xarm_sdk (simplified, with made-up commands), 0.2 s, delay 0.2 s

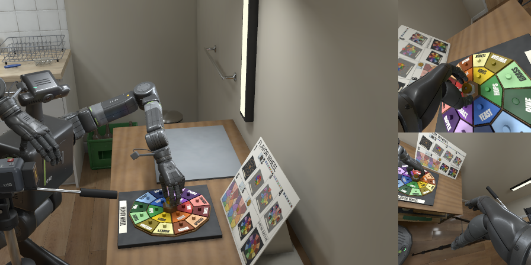R 267 -275 393, -1 1 -100, 100 0 -1, 96, tips 15 -12 123, 21 106 124, 4 106 125, -13 107 122, -28 104 102. L 525 64 72, 0 0 -100, -75 66 0, 39, tips 15 -20 124, 24 -74 125, 6 -74 125, -10 -41 66, -22 -39 59. Base. Camera 1021 -1233 997, -25 87 -43, 96 28 -1
right.set_servo_cartesian([266.6, -274.6, 393.4, -179.5, -0.4, 90.1])
right.set_gripper_position(850)
right.move_thumb(15.0, -12.0, 123.1)
right.move_index(21.1, 105.7, 124.2)
right.move_middle(4.0, 106.3, 125.3)
right.move_ring(-12.5, 106.7, 121.6)
right.move_little(-28.2, 104.4, 102.2)
left.set_servo_cartesian([524.8, 63.8, 71.5, 180.0, 0.1, -131.0])
left.set_gripper_position(346)
left.move_thumb(15.0, -19.9, 124.2)
left.move_index(23.5, -73.7, 125.1)
left.move_middle(6.4, -74.2, 125.0)
left.move_ring(-9.6, -40.7, 65.5)
left.move_little(-21.6, -38.8, 59.2)
base.move(0.0, 0.0, 0.0)

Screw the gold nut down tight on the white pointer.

right.set_servo_cartesian([266.6, -274.4, 393.6, -179.6, -0.4, 90.1])
right.move_thumb(14.9, -12.0, 123.1)
left.set_servo_cartesian([525.8, 63.4, 71.6, 180.0, 0.3, -83.9])
left.set_gripper_position(345)
left.move_thumb(14.9, -19.5, 124.2)
left.move_index(23.5, -74.2, 125.1)
left.move_middle(6.4, -74.3, 125.0)
left.move_ring(-9.6, -40.7, 65.0)
left.move_little(-21.2, -38.9, 59.1)
